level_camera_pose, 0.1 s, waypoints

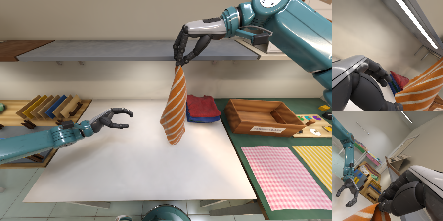R 43 140 349, -47 88 3, -88 -47 6, 0, tips 13 40 125, 22 50 126, 4 47 123. L -163 364 301, 98 17 -6, -6 0 -100, 47, tips 15 -15 124, 21 -78 126, 4 -78 126. Base. Head 0 46. Camera 1337, 0 72 70, 100 0 0
R511535337453588503412453506000t500500500i500500500m500500500 L459591325598517494494500400047t500500500i500500500m500500500 B500500500 E500500

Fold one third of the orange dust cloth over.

R511535337453588500412453501000t507534483i496477488m501493496 L460591325598517492492500400048t500501500m500501500 E500499
